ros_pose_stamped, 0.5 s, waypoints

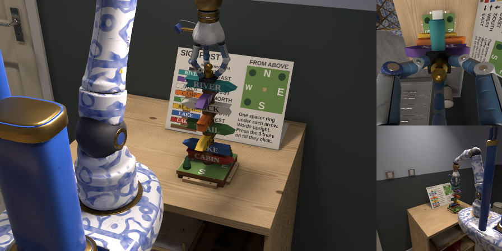R 481 -101 1105, 0 0 -100, 84 -54 0, 35, tips 0 -26 147, 22 13 147, -22 13 146. Base. Camera -704 -517 1666, 80 32 -51, 37 -93 -2
pose: {position: {x: 0.4807, y: -0.1014, z: 1.1053}, orientation: {x: 0.877, y: 0.481, z: 0.000, w: 0.002}}
gripper: {position: 0.0354}
thumb: {thumb_x: 0.0000, thumb_y: -0.0256, thumb_z: 0.1467}
index: {index_x: 0.0223, index_y: 0.0129, index_z: 0.1468}
middle: {middle_x: -0.0222, middle_y: 0.0129, middle_z: 0.1462}
base: {forward: 0.0000, left: 0.0000, turn_left: 0.000}

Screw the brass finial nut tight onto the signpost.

pose: {position: {x: 0.4809, y: -0.1014, z: 1.1050}, orientation: {x: 0.501, y: 0.866, z: 0.000, w: -0.001}}
gripper: {position: 0.0357}
thumb: {thumb_x: 0.0000, thumb_y: -0.0255, thumb_z: 0.1468}
index: {index_x: 0.0222, index_y: 0.0123, index_z: 0.1467}
middle: {middle_x: -0.0224, middle_y: 0.0130, middle_z: 0.1461}
base: {forward: 0.0000, left: -0.0002, turn_left: 0.000}
